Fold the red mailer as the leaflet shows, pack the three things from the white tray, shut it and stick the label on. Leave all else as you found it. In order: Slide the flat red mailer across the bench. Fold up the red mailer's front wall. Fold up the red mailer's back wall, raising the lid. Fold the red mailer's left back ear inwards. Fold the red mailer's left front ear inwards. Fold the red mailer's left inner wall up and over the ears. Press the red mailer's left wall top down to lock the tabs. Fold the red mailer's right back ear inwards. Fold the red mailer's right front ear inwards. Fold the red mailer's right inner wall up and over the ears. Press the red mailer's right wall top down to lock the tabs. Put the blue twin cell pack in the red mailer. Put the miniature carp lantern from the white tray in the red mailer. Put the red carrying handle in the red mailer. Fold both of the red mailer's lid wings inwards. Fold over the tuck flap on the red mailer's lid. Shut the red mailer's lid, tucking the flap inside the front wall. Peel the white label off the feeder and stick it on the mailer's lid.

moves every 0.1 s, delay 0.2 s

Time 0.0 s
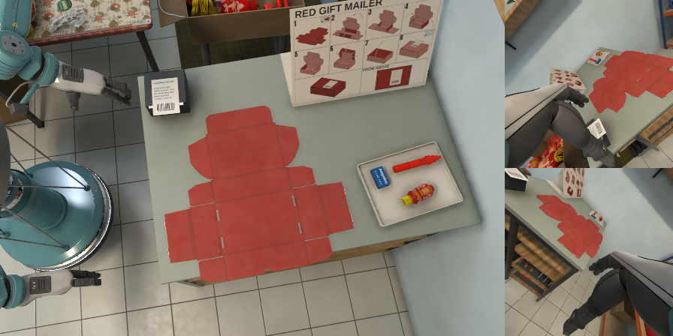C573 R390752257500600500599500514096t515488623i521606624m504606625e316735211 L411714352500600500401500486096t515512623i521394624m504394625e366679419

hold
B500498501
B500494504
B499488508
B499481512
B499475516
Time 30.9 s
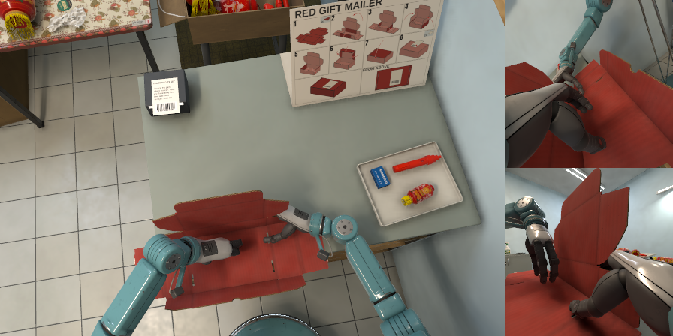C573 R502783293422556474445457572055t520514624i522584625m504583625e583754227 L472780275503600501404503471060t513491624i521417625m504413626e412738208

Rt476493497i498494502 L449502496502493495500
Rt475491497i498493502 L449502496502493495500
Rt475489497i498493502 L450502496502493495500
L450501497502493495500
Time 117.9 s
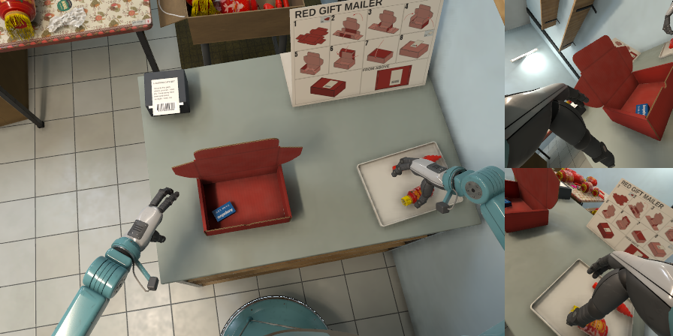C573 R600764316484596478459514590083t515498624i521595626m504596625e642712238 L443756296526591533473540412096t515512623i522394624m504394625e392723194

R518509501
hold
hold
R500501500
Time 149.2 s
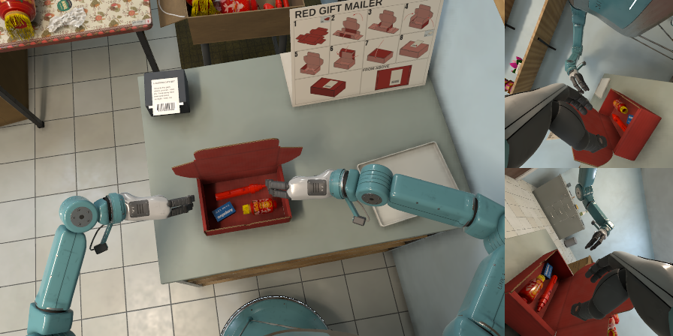C573 R516741313461585535408466480057t515511624i521583626m504583626e622700274 L451741301537586535407537507057t515489625i521418625m504417625e396721221

R501494516504482497500e483505511 L504495518505513504500
R501494517504482497500 L504495518505513504500
R501494518504483497500 L505494518505513504500
R501495518504483497500 L505495518505512504500
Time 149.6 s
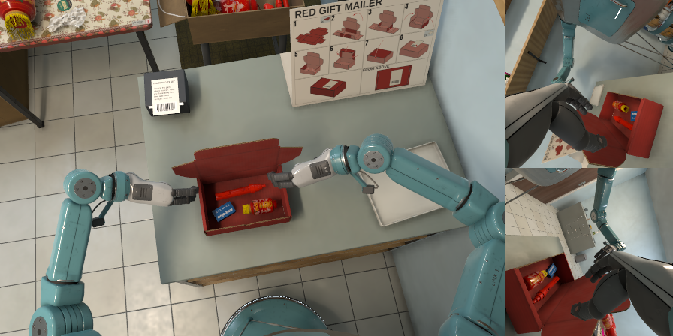C573 R517739319456585529416472454057t515511624i521583626m504583626e617702278 L453739309539586533409530528057t515489625i521418625m504417625e402719234

R501495518505483497500 L504495518505512504500
R501495518505483497500 L504495518505513505500
R501495518505483497500 L504495518505513505500
R501495518504483497500 L504495519505513504500
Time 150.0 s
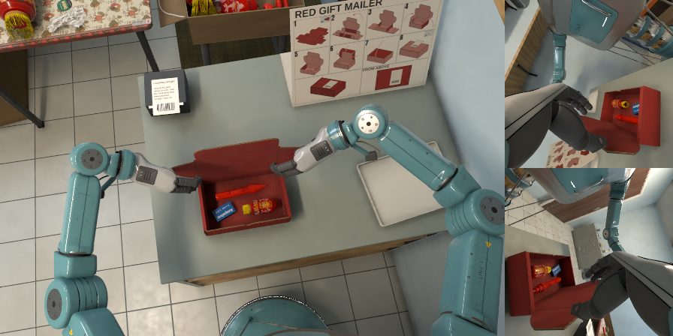C573 R518736327453585522430479432057t515511624i521583626m504583626e606701284 L455736317540586532415522547057t515489625i521418625m504417625e410714246

R500495517504484497500 L504495517504512504500
R500497511503490497500 L503496510502507503500
hold
hold
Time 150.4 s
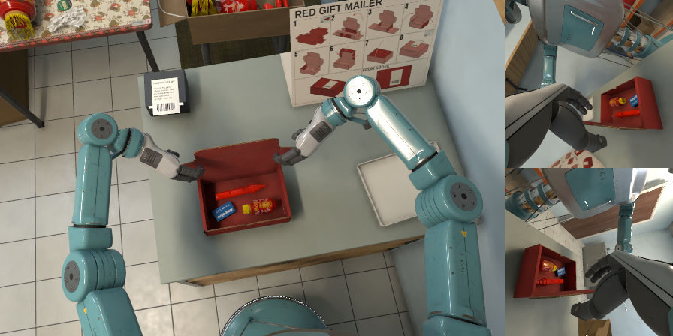C573 R518734334451586515448485416057t515511624i521583626m504583626e590697290 L457734324542586530424514564057t515489625i521418625m504417625e420705258

hold
R499514500500506500500 L501514501500495500500
R498527500499511500500e515512495 L503527501500489500500
R497527499499513499500 L503527500499486500500
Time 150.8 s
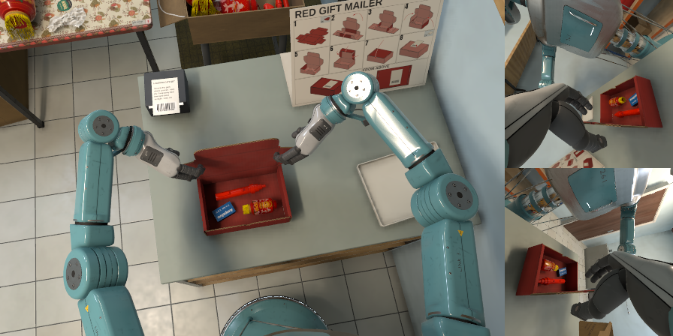C573 R518734334452586516448487416057t515511624i521583626m504583626e587696290 L457734324541586530424514563057t515489625i521418625m504417625e422703260

R497519498499514499500 L502519499499485500500
R498510498499516499500 L502511498498484500500
R499504497498517499500 L503504497497483500500e484510482
R499500496497517499500 L503500497497483500500
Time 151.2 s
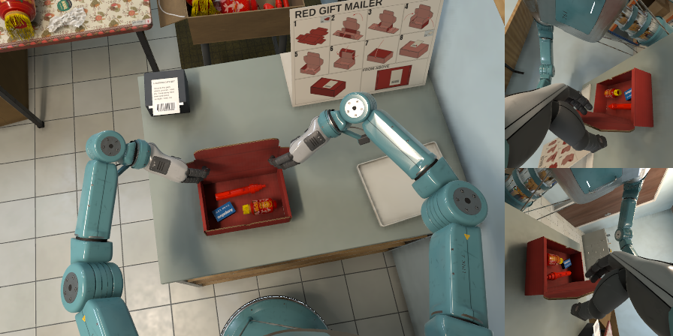C573 R517745334457587524432486428057t515511624i521583626m504583626e594701288 L458745324533587537412514546057t515489625i521418625m504417625e417713253

R499500495497517500500 L502500496497483500500
R499499495496517500500 L503499496497483499500
R499499495495517501500 L503499495496483497500
R498499495495517502500 L503499495496483496500
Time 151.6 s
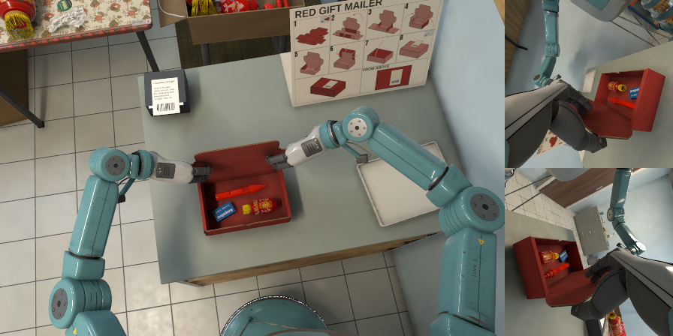C573 R517745333466589531415485449058t515510624i521583626m504583626e603702285 L458745323523589540403515521057t515490625i521418625m504417625e411717246

R498499494495517502500m500500499 L504499495496484496500m499499500
R497498494494517502500e511490497 L505498496495484496500t502499500
R497498494494517503500t502501500e509488498 L505498496495483496500
R496499494494517503500 L506499496495483495500
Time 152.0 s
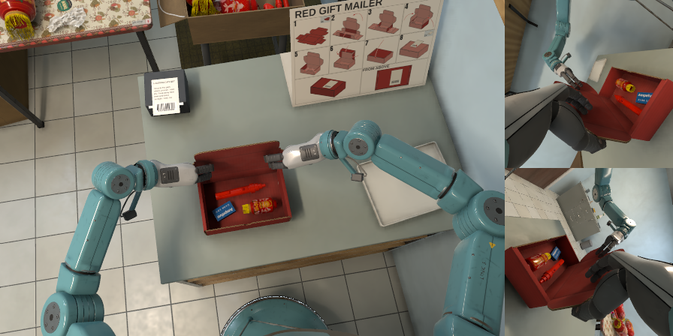C573 R516745330472591531406480473058t514510624i521583626m505583625e608700283 L460745321517591539402521495057t514490625i521418625m505418625e407720239

R495499494494516503500t503501500 L507499496495484494500t503499499
R493499494493516504500 L509499497495484494500
R491499494493516505500m499502501 L510499497496483494500m499497501
R488498493494516506500t504501500 L513498498497484493500t504499500
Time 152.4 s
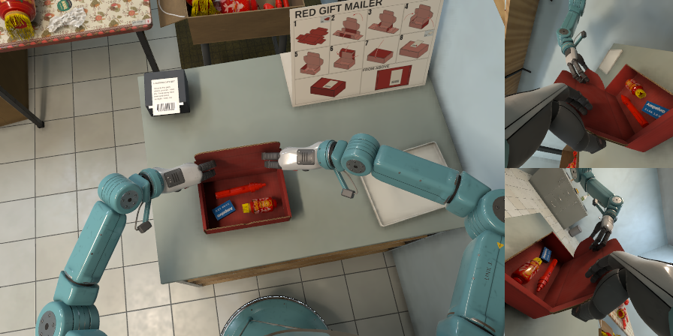C573 R515744328475592530403475499057t514510624i521583626m505582624e611695282 L462744319515592535408526470056t514490624i521418625m504419625e404721235

R485498493495515507500m499502501 L516498499497486492500
R482498494497510507500t504503501 L519498500499491493500t504498501m499497500
R482499496499504506500 L518499501501496495500t504498501m499497500
R488500498 L512500501501498497500t504497501
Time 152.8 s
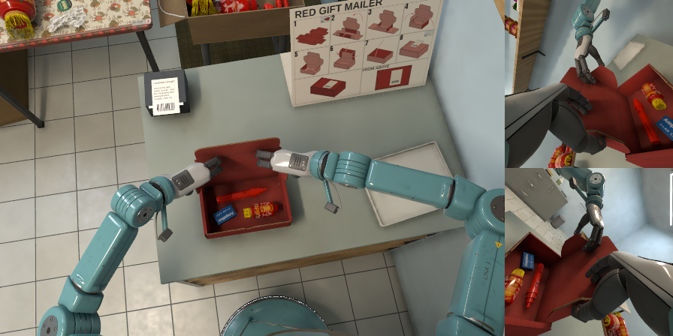C573 R509744325473592528408467522059t514509624i521583626m504583625e611695282 L468744318517592534420533450058t514490624i521418625m504418626e404724232

Rt502502500m499500500 L505500501
Rt501506499i500496499m500497499
R500500500t500512499i500492499m501495499 Lt503497500
Rt501515498i499491499m501495499 Lt502497500m500499500
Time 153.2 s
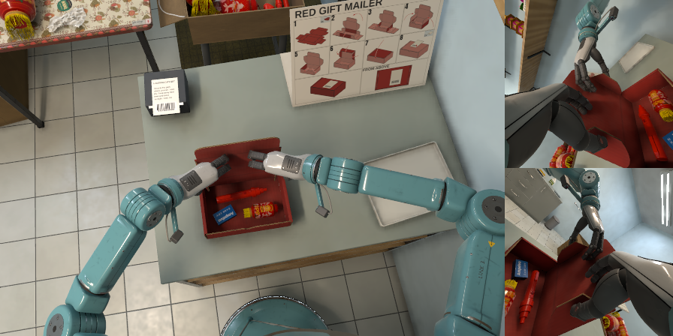C573 R505743324470591528410463523059t515509625i521583626m503583626e609699283 L472743319519591536423537448058t516490625i521418625m503416626e406726232

Rt500498500i500504500m500502500 Lt502496500
Lm501500500
Rt500492501 Lt501496500m501501500
Rt501495500
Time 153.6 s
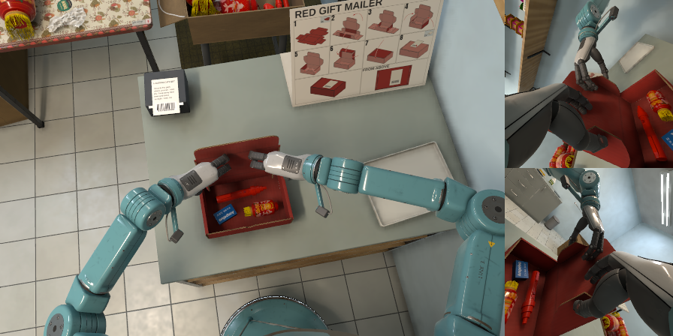C573 R505743324470591528410463523050t515514624i521579625m504580625e609699283 L472743319519591536422536448058t517490625i521418625m503415626e406726233

Rt501498500 Lm500501500
Lt500497500m500501500
Rt501501500
Rt501500500i500502500m500503500 L500500500t499498500i500501500m500501500
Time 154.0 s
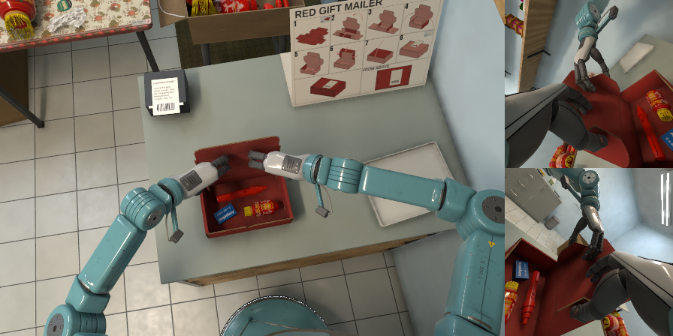C573 R505743324470591528410463524060t515507624i521583625m504582625e609699283 L472743319519591536422536448057t517489625i521418625m504416626e406726233

R508501500501496497500e504487501 L493501497501504503500t499500500i500505500m500505500
R519502500503489494500t501501500e508473501 L484501493501510507500m500505500
R521501502505485494500e509473499 L482500493502513508500i500505500m500505500
R516499503506484495500t501502500e507484498 L487499495504515507500i500505500m500506500
R511497503506484496500 L491498497505516505500t500498500i500501500m500501500
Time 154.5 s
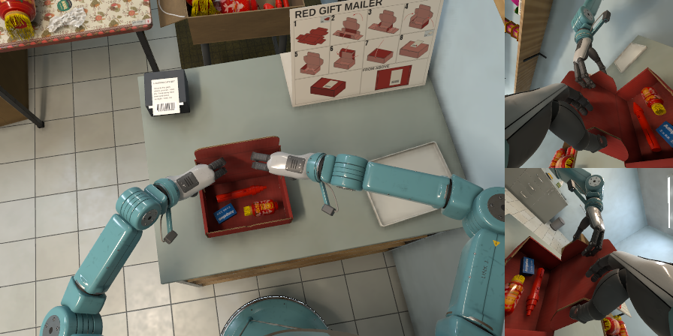C573 R509744324472592528407467516063t515507624i521584625m504585625e611694283 L469744317517592536417533454054t515490625i521421625m504420626e404724232

R508496501507483497500t500501500 L492496499505517505500t500489499i500505499m500502499
R507496501507482498500 L492496499505517505500t501477497i500513498m500506498
R508496501507483498500 L493496499505516504500t502467492i499521495m500512497
R507495502502490501500 L493492499501509500500t502475493i499515496
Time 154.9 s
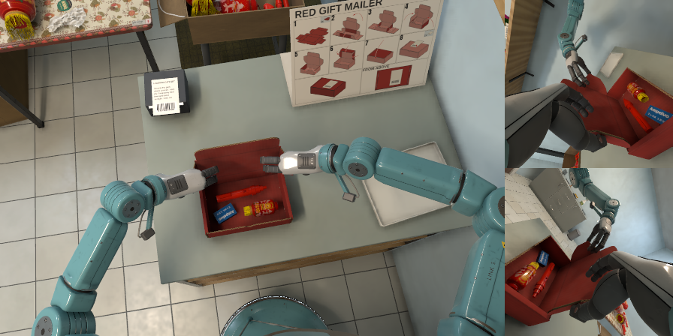C573 R514743325471591530404473490062t516508624i521584625m504585625e613692282 L464743316518591538406527478047t515487625i521426625m504424625e402721233

R506493504496499506500 L492488499494499493500t499512502i500489502m500496501
R506491505492505509500 L491486498490492489500t498525506i501483504
R507491504491507509500 L491485498489491489500t498522505i501486503m500493502e493494495
R506491504492507509500 L491486498489491489500t500506501i500496501m500498501
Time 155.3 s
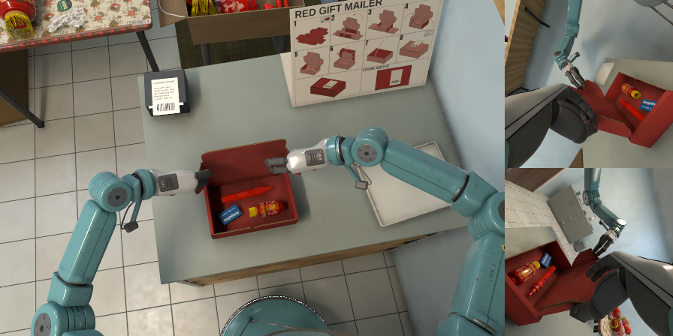C573 R517740326464589528408470475062t516508624i521584625m504585625e614697281 L461739315524590536405529490010t516462620i520440622m504433623e402719234

R506491504492506510500 L492487497489491489500t500499500
R506491504491506510500 L494490495490491488500
R505491504491506510500 L495494492490491488500
R505491504491507510500 L497502486489491489500t500499500
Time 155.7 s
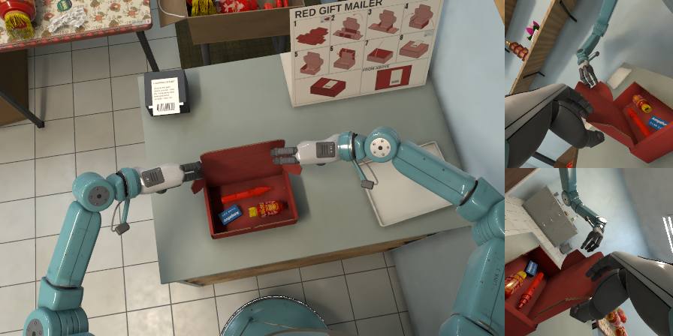C573 R520736327454586520411455489062t516508624i521584625m504585625e617700278 L458733314535590525414541471039t515481625i521427626m504427625e400718232

R506492504491507509500 L500509480489491489500
R506492504492506509500e506504494 L503514477490491488500
R505491504492506510500e505507494 L503516477490492488500
R504492504491506510500e504512492 L503517477489492488500
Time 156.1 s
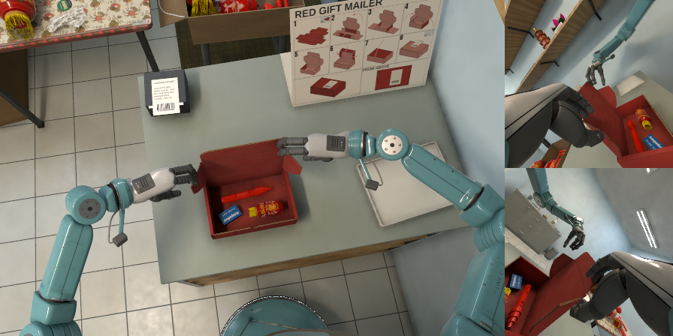C573 R522732329443581514419442504062t516508624i521584625m504585625e620703275 L457733307547587516427549453038t515480625i521427626m504427625e397720224

R502494503491506510500e501515493 L503517476489491489500
R500495503491507510500e500517493 L503516476490491489500
R497497503491507509500e498518493 L504517477490492488500
R496498503492506509500 L504518482489492488500
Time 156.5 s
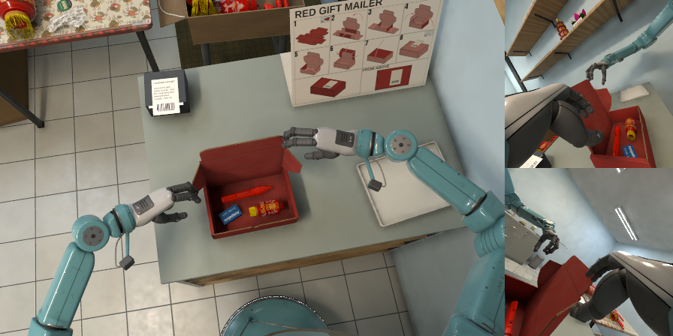C573 R523728330433573510429432520062t516508624i521584625m504585625e621708272 L459740297560579510443552436038t515480625i521427626m504427625e393722211

R494499504492506510500e494519494 L504518488489491489500
R493500503491506510500e492522494 L504517494490491489500
R492501503491507510500e492521493 L505516498490492488500
R492500503492507509500e492520493 L505516502489492488500
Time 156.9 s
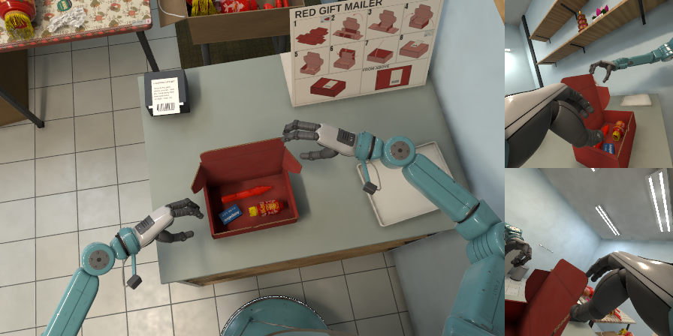C573 R521726331423564507442426535062t516508624i521584625m504585625e620715269 L461747289572569507462548421038t515480625i521427626m504427625e393724200

R492500503492506509500 L505516505489491489500
R492501502491506510500 L505516506490491489500
R492501502491507510500 L505516506490491489500
R492500502492507510500e489518492 L505517506489491489500
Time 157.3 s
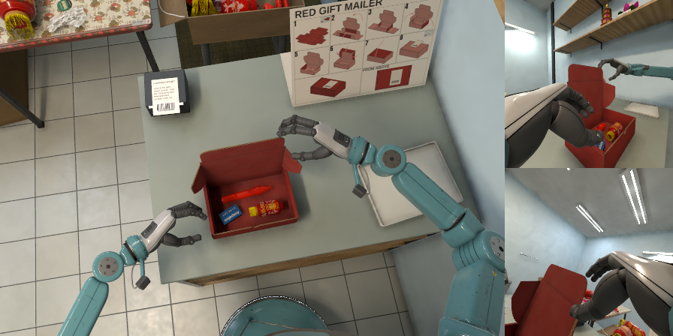C573 R517726333416553508457425550062t516508624i521584625m504585625e616724266 L463754289582557507480540410038t515480625i521427626m504427625e396729198

R491500503492506510500 L505517507490491489500
R492502502491506509500 L505517507490491489500
R493503502491506509500 L506517506489491489500
R492507501495505507500e483521489 L505517506491492490500
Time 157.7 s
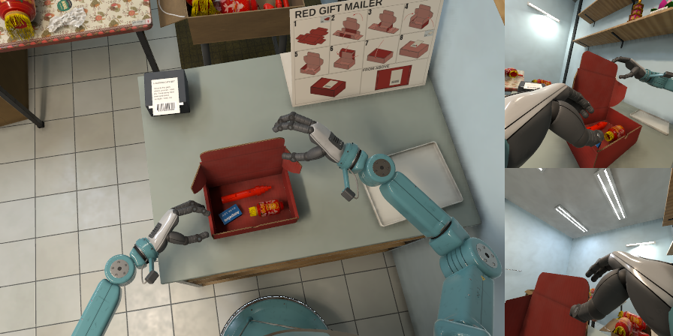C573 R513726334409541510474427563062t516508624i521584625m504585625e612731263 L466760292589543511499527404038t515480625i521427626m504427625e401735197

R490515501500503504500e478524487 L504518506494494493500
R490521500502501502500 L502518506497497496500
R491523499503501501500 L501518505
R494517498508501501500 L500515503
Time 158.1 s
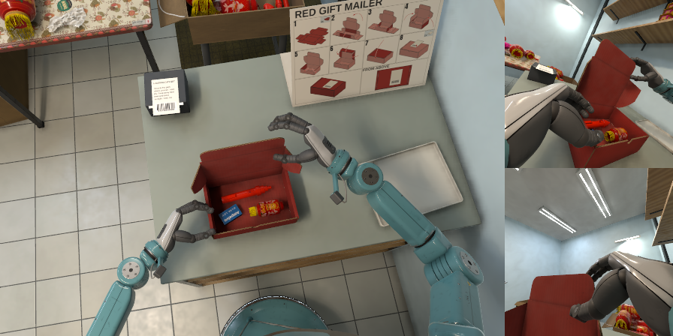C573 R510729335406533513485430570062t516508624i521584625m504585625e605739259 L468767295593532516513513402038t515480625i521427626m504427625e406740197

R497507498514502501500
R499500498517502501500 Lm497499501
R500499497518502501500 Lt496500500
R500500497518503501500
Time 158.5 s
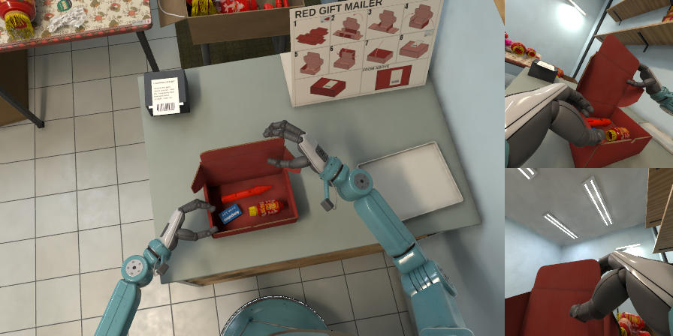C573 R507735334406529519488421561062t516508624i521584625m504585625e594748253 L469770297594529517513513402037t518479625i521427626m507428625e410744198

R500499496518502501500e483506493 Lt495500500m496499501
R499500496517501500500e489503498 Lt495500499e497497502
R499500496518500499500t498501500e489502500 Lt494500499m496498500
R498501496518500499500i500500501e489501502
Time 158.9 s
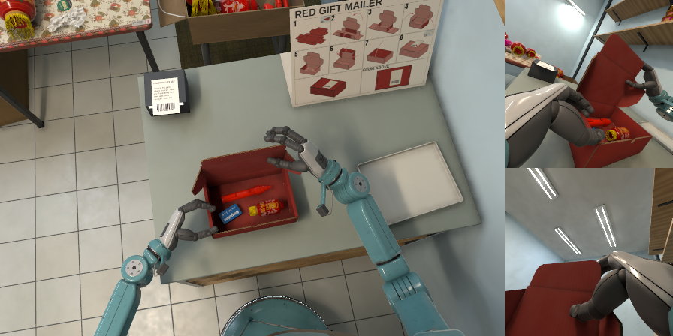C573 R508734332407521529491408537062t517508624i521585625m504585625e585752248 L469770297594530517513514402037t518479625i521427626m506427625e410744198

R497501496518500498500t495502500 Lt494501500m496499500
R497502496519500497500t493503500i501499501 Lt494501500
R497503497519500495500t491503500i501500500 Lt493501500m495499501
R496505497518500494500t493506500i501497500m500499500
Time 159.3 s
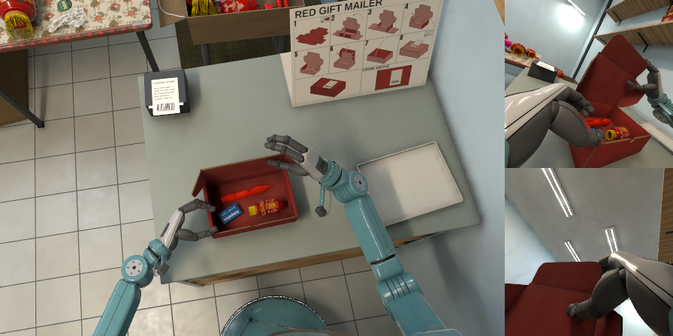C573 R508734329407514533489401513064t521507624i520587625m504585625e581753248 L469770297594530517513514402037t517479624i521427626m505427625e409743198

R495505497519500494500t494511500i501492500m500497500
R495506497519499493500t494513499i501490500m500496500 Lt493501500
R495508497518498492500t494507499i501493500m500498500 L499511500497500501500
R495510497517498491500t495500499i501498500
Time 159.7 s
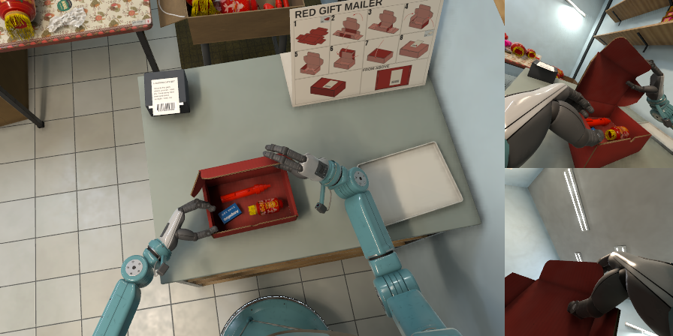C573 R507734327407511536483402487059t522512625i520587625m504584625e579752251 L469770297594530517514514402037t516479624i521427626m504427625e409743199

R494511497517498491500t497494500i501501500m500502500
R494517498515498491500t497492501i501502501 L499512500
R495523499511499492500t498493501
R496528501504501495500t498493500i501500500m500501500e501499501
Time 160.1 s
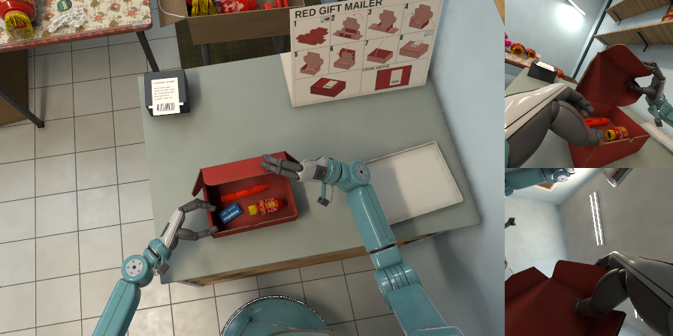C573 R506737325407512536474411462050t517518624i520584625m504582625e580750254 L469770297594530517513514402037t516479625i521427626m504427625e409743199

R496530503496503497500t498495500 Lt493502499
R496523504493503498500i502496500m500501500
R496513503496502498500t499498500 Lm497500500
hold
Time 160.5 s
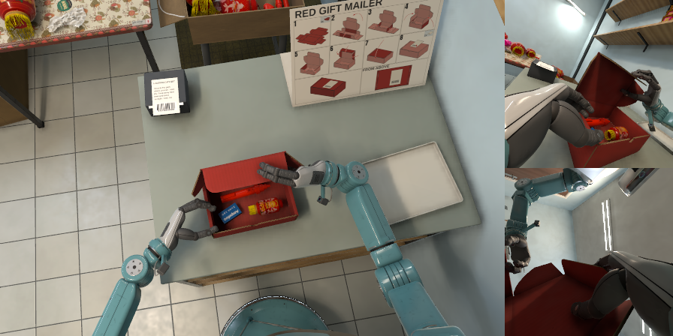C573 R506746324408515537469416456062t516511624i520590625m504586625e580749255 L469770297594530517513514402037t516479625i521427626m504427625e409743199

R497506502t500503500i500494501m501494501
Rt500507500i500491501m501493501 L499501502500500500500
Rt500504500i500494500m501494500
Rt500502500 Lt494501500
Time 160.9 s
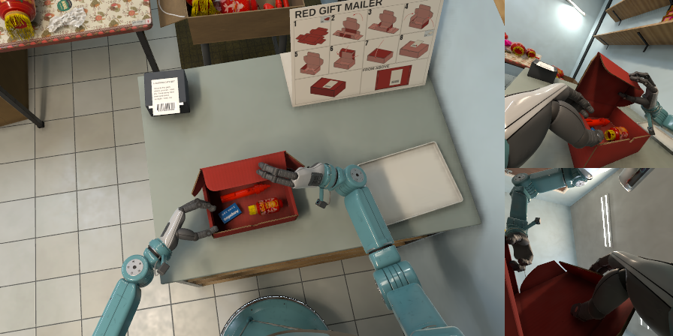C573 R506748325409516538468415459064t515510624i521589625m503589625e579750254 L469770297594530517514514402037t516479624i521427626m504427625e409743199

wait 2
L500501501500500500500t496500500
Lt497499500m499498501
Lm500498501
Lt499498500
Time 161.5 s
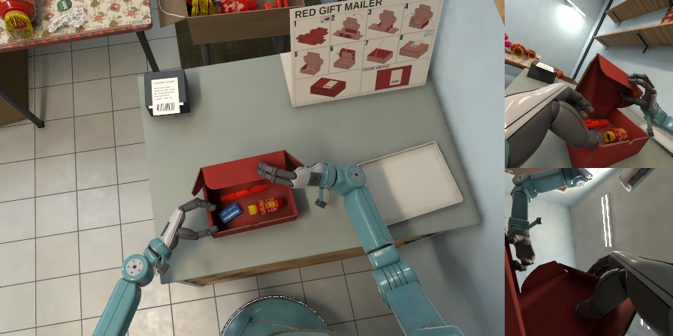C573 R505749325409516538468415459057t516515624i521586625m503588625e579750254 L469769297594529518514514402038t512481624i521427626m502428625e409743199

L500500501500500500500m501498500
Lt500499500
Lm502499500
Lt501499500m502501500
R501502500500499498500 Lt502502500i500498500m501499500
R510495494503496498500t500497500i500498500m501497500 Lt502508500i500492500m500493500
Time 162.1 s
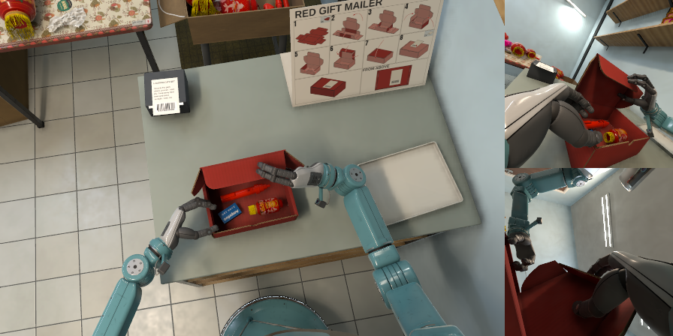C573 R505749325409516538468415459057t516515624i521586625m503588625e579750254 L470769298594529518514514402038t512480625i521427626m503425626e409743199

R520488489503494499500t500493500i500500501m501499500 Lt502513500i500487500m500487500
R526486485496495499500t500491500i500502500m500502500 Lt501512500i500488500m500488500
R528487482489496499500 L500500499499500500500
R529488480484497500500i501500500 L498498497497500502500
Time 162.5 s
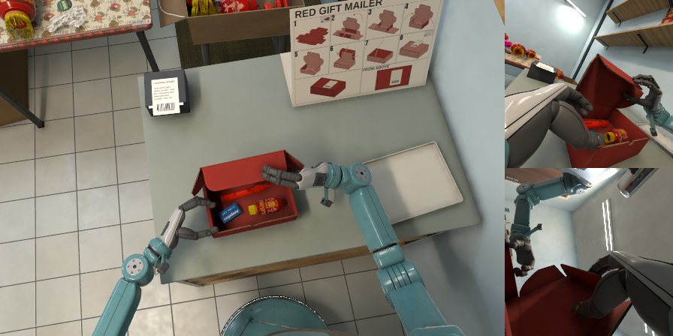C573 R509746322407516535469416455060t515512624i521587625m504586625e583750254 L469769298594529518514514402053t514487625i521419626m504419626e409743199

R529490483481498500500 L494495493
R525494491481498500500e526498487 L485492482502498501500
R520497500481498500500e520495497 L476492472506497501500
R516500508481498500500e513494504 L466494473509500502500
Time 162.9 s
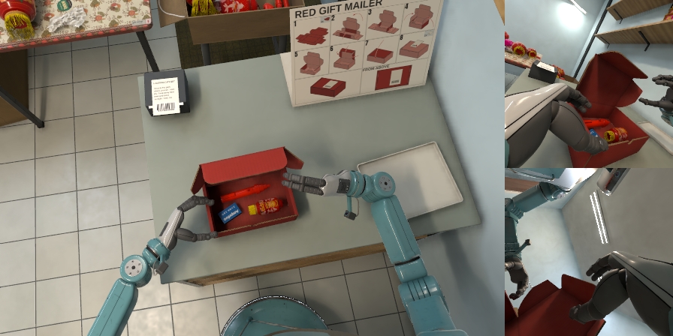C573 R521741314406523526469409473068t515506624i521588625m504588625e595752245 L468767296594531517514512402067t515494625i521412626m504412626e406740198

R515502514482498500500e508493509 L460495482512502503500
R514504517482498500500e507492511 L465493497514503503500
R514504517482498500500 L475488511515504503500
R514504517481498500500 L484483526516504504500
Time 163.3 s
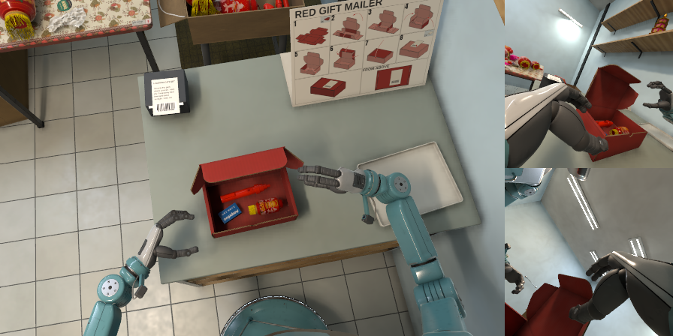C573 R529741316406529516470405498068t515506624i522588625m504588625e602749245 L454764286592532522514525404067t515494625i521412626m504412626e406739184

R513504517481498500500 L491481535516504504500
R510504518482499500500 L494480538516504504500
R505504519482499499500 L495479538516504504500
R498504522482498499500 L494479538517504504500e507497548
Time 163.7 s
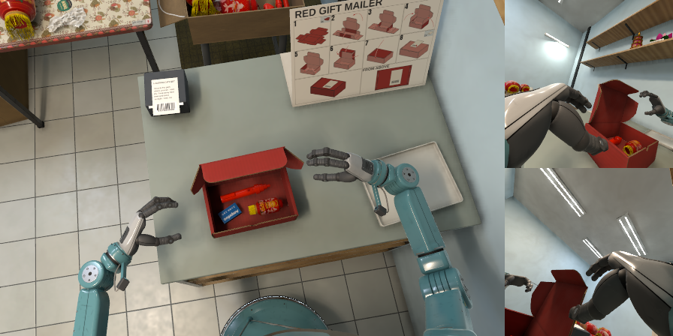C573 R535742323405532504470408524068t515506624i522588625m504588625e604745251 L447758296592531524507547412067t515494625i521412626m504412626e410743195

R492505525482498500500 L497480537516503504500
R488505526482498500500 L506484534513503504500
R488504523483499499500 L513488528509502503500
R493502513490500499500 L510494516
